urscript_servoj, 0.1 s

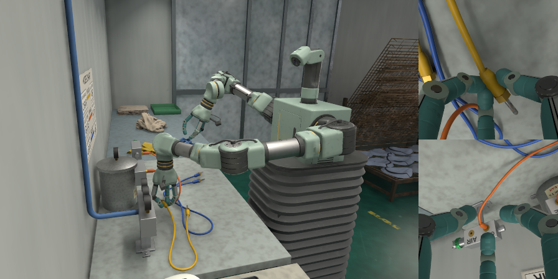R joints 130 62 -116 136 111 -97 72, 437 -301 234, 46 -10 -88, 78 53 34, 31, tips 0 -24 147, 20 11 146, -21 11 147. L joints 82 1 -87 55 -132 106 36, 595 -20 46, 0 0 -100, 96 27 0, 7, tips 0 17 146, 5 -8 142, -5 -6 141. Torso joints 321. Base. Camera 728 982 608, -28 -92 -29, -96 28 3
servoj([2.2699, 1.0758, -2.0216, 2.3794, 1.9438, -1.6998, 1.2607]) # right
rq_move(200) # right
set_thumb([0.000, -0.024, 0.147]) # right
set_index([0.020, 0.011, 0.146]) # right
set_middle([-0.021, 0.011, 0.147]) # right
servoj([1.4362, 0.0111, -1.5112, 0.9559, -2.3044, 1.8573, 0.6279]) # left
rq_move(242) # left
set_thumb([0.000, 0.017, 0.146]) # left
set_index([0.005, -0.008, 0.142]) # left
set_middle([-0.005, -0.006, 0.141]) # left
set_torso([0.321])
set_base([0.000, 0.000, 0.0000])

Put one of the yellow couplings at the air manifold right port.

servoj([2.2694, 1.0757, -2.0219, 2.3794, 1.9429, -1.6995, 1.2607]) # right
rq_move(199) # right
set_thumb([0.000, -0.023, 0.147]) # right
set_index([0.021, 0.012, 0.147]) # right
set_middle([-0.020, 0.011, 0.147]) # right
servoj([1.4808, 0.1018, -1.4742, 1.1202, -2.3258, 1.9693, 0.9307]) # left
rq_move(203) # left
set_thumb([0.000, -0.020, 0.119]) # left
set_index([-0.019, 0.019, 0.114]) # left
set_middle([0.014, 0.016, 0.122]) # left
set_base([0.000, 0.000, 0.0003])
